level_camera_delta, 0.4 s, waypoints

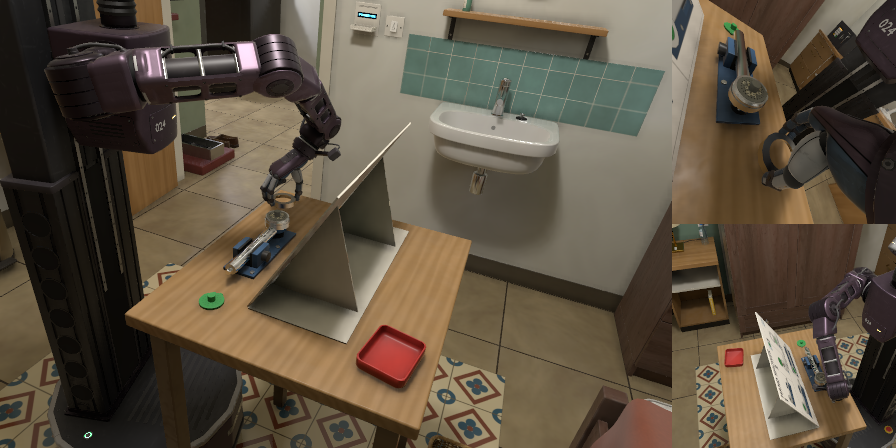R -80 504 979, -1 100 0, -89 0 -45, 52, tips 13 7 105, 20 71 105, 5 73 105, -9 36 47, -18 35 43. Base. Camera 1356, 4 50 87, 100 -9 0

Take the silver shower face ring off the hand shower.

R499536500500500500485t501514499i499494500m500492499r500500500l500500500
